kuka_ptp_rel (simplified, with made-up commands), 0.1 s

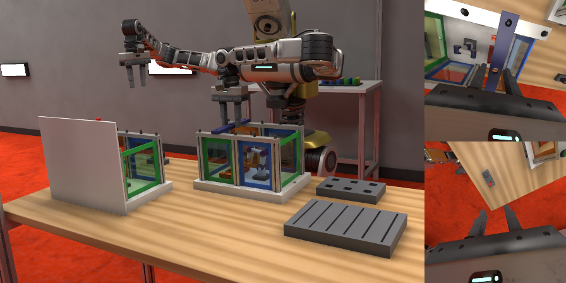R joints 116 74 -89 99 -78 115 -58, 380 -400 315, 0 0 -100, 100 -9 0, 39. L joints 104 26 -94 113 -77 87 96, 356 51 200, 0 0 -100, 17 -99 0, 38. Torso joints 420. Base. Camera 1346 961 477, -68 -69 -24, -70 71 -7

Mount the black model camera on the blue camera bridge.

R: PTP_REL {A1 -0.32, A2 0.30, A3 -0.08, A4 0.59, A5 -0.04, A6 -0.43, A7 0.48}
R: GRIP(41.9)
L: PTP_REL {A1 0.27, A2 -0.02, A3 0.26, A4 -0.11, A5 0.37, A6 0.30, A7 -0.06}
